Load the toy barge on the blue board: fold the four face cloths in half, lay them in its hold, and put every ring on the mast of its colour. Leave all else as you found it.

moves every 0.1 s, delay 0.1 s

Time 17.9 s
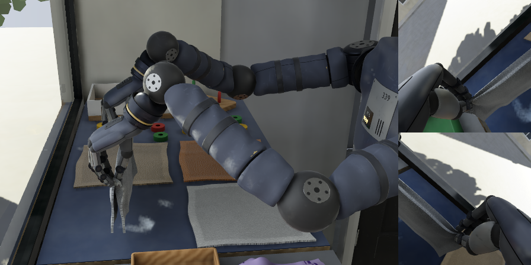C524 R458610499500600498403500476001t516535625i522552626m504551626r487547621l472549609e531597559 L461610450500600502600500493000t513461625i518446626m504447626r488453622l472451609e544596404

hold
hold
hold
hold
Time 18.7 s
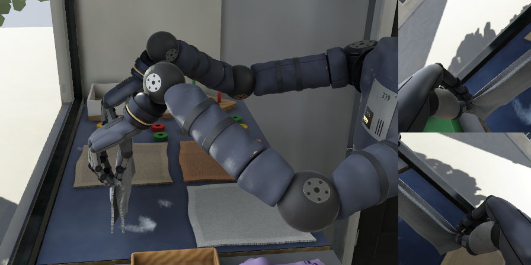C524 R458610499500600498403500476001t516535625i522552626m504551626r487547621l472549609e531597559 L461610450500600502600500493000t513461625i518446626m504447626r488453622l472451609e544596404

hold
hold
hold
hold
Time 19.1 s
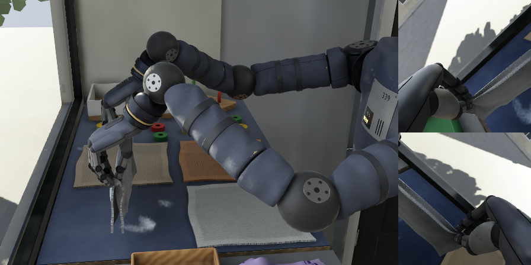C524 R458610499500600498403500476001t516535625i522552626m504551626r487547621l472549609e531597559 L461610450500600502600500493000t513461625i518446626m504447626r488453622l472451609e544596404

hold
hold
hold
B499500500
B494500500
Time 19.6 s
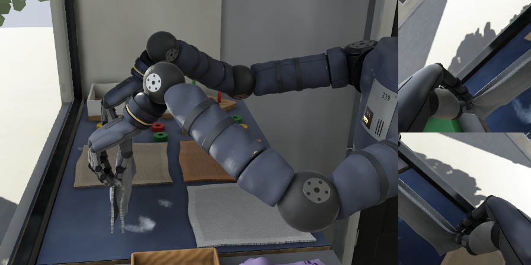C524 R458610499500600498403500476001t516535625i522552626m504551626r487547621l472549609e531597559 L461610450500600502600500493000t513461625i518446626m504447626r488453622l472451609e544596404

B484500500
B474500500
B464500500
B456500500
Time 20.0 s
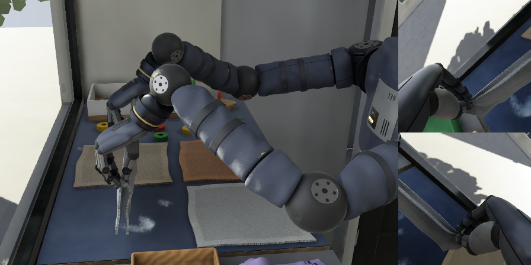C524 R463611499501600498403500476001t516535625i522552626m504551626r487547621l472549609e537597559 L466611450501600502600500493000t513461625i518446626m504447626r488453622l472451609e550596404

B448500500
B442500500
B436500500
B432500500
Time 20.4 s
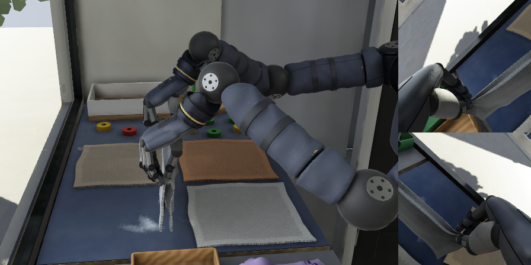C524 R485610500500600498403500476001t516535625i522552626m504551626r487547621l472549609e558597560 L488610452500600502600500493000t513461625i518446626m504447626r488453622l472451609e571596406

B430500500
B430500501
B431500501
B433500500
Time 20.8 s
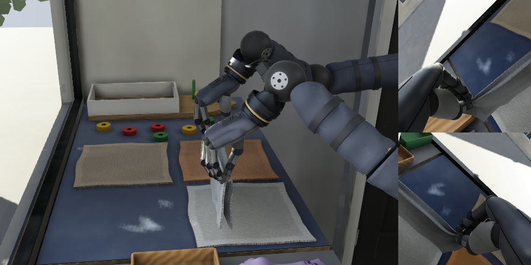C524 R514609502500600498403500476001t516535625i522552626m504551626r487547621l472549609e587597562 L518609454500600502600500493000t513461625i518446626m504447626r488453622l472451609e601596408

B437500500
B443500500
R499500500 B449500500
B457500500
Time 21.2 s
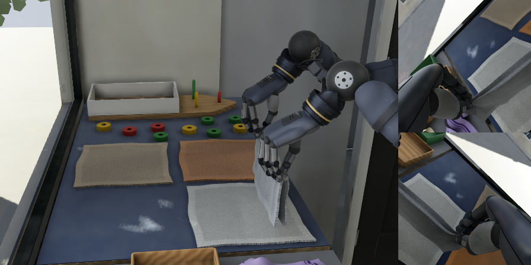C524 R541609504500600498403499476001t516535625i522552626m504551626r487547621l472549609e614597564 L545609455500600502600500493000t513461625i518446626m504447626r488453622l472451609e628596409

B465500500
B475500500
B485500500
B495500499
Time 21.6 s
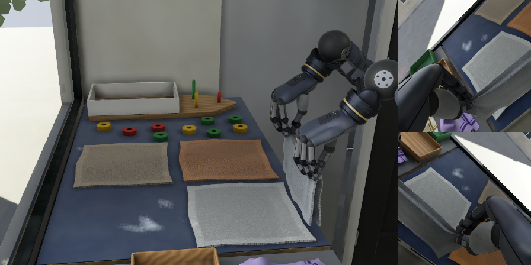C524 R557609505500600498403499476001t516535625i522552626m504551626r487547621l472549609e629597565 L561609456500600502600500493000t513461625i518446626m504447626r488453622l472451609e643596410

B499500494
B501500486
B500500476
R502499503 L501498502 B500500466
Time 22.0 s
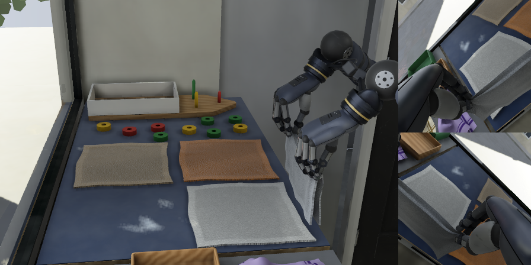C524 R557610508500600498403500477001t516535625i522552626m504551626r487547621l472549609e632597567 L560610459500600502600500491000t513461625i518446626m504447626r488453622l472451609e643596412

B500500457
R500500503 L500499502 B500500449
B500500442
L500500501 B500500436
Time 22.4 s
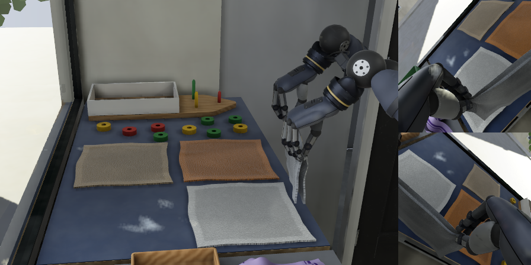C524 R560610525500600498401500487001t515535625i522552626m504551626r487547621l472549609e641597579 L557609477500600502598500482000t514461625i518445626m504447626r488453622l472451609e633596424

R501499502 B500500431
Ri497479491 Li501520491 B500500426
L501500501 B500500421
B500500418
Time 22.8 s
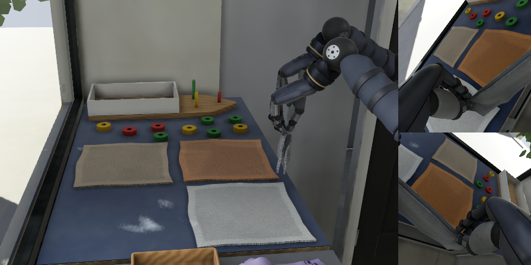C524 R569610563500600498400500509001t514536625i522552626m504552626r487547621l472549609e658597596 L556610516501600502592500460000t515461625i520445627m504448625r488453622l472451609e620596445

B500500417
L501499500 B500500417
B500500417
B500500418
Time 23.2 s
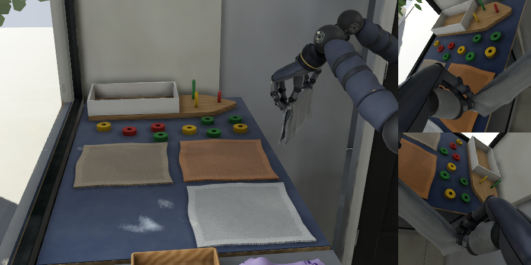C524 R589610601499600498406500533001t513535625i521551626m504552626r487547621l472549609e684597611 L565610559501600501580500439000t517461625i523445626m505448625r488453622l472451609e610596474

B500500421
Lt501469485 B500500425
B500500430
B500500436
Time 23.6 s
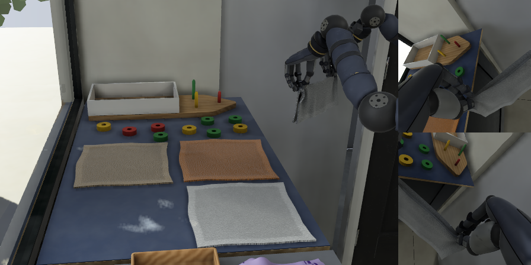C524 R617610632499600498416500554001t512536624i521550626m504552626r487547621l472549609e711597619 L584610596501600501563500422000t518460625i523445627m505448625r488453622l472451609e607596504

B500500442
B500500449
L499500498 B500500457
R499499499 B500500466
